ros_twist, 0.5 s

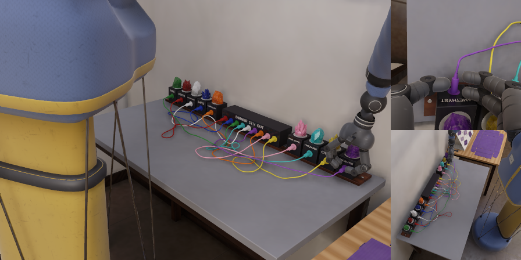R 473 -732 52, 6 19 -98, 42 89 20, 19, tips 0 -21 159, 15 20 160, -15 22 160. Base. Camera -837 -649 723, 86 30 -41, 34 -94 2

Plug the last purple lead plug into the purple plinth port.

twist: {linear: {x: -0.112, y: 0.054, z: 0.137}, angular: {x: -0.25, y: 0.07, z: -0.01}}
gripper: {position: 0.093}
thumb: {thumb_x: 0.000, thumb_y: -0.076, thumb_z: 0.036}
index: {index_x: 0.000, index_y: 0.076, index_z: 0.035}
middle: {middle_x: 0.000, middle_y: 0.070, middle_z: 0.034}
cmd_vel: {linear: {x: 0.000, y: 0.000}, angular: {z: 0.000}}
